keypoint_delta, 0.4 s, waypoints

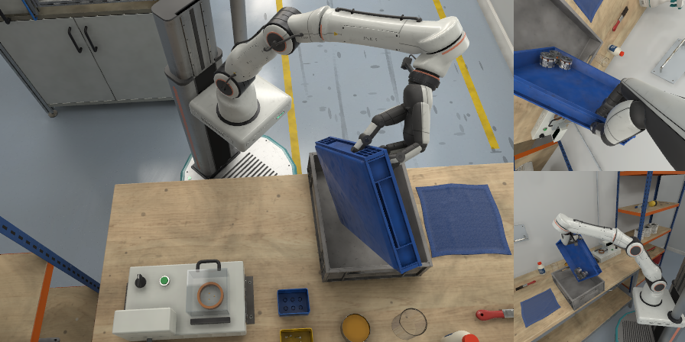R 221 807 499, -86 37 -35, 51 57 -64, 0, tips 22 51 175, 28 70 178, 6 71 176, -18 71 173, -37 75 154. Camera 1246, -3 87 49, 100 3 0

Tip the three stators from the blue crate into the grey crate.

R503527496502500497502500497t503531487i500480491m501494497r501495497l499500500
